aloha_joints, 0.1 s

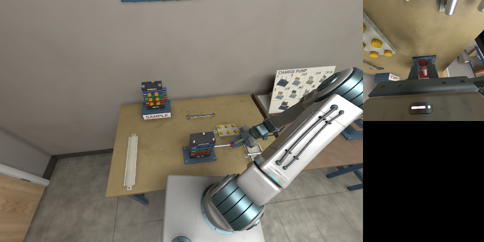R joints 51 50 15 116 20 48 -155, 381 -132 80, -11 63 -77, -99 -16 0, 21. Torso joints 605. Base. Camera -3 152 808, 59 2 -80, 3 -100 0
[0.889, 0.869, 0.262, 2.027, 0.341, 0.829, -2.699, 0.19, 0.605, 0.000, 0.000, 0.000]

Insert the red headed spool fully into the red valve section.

[0.872, 0.857, 0.301, 2.110, 0.374, 0.753, -2.690, 0.00, 0.605, 0.000, 0.000, 0.000]
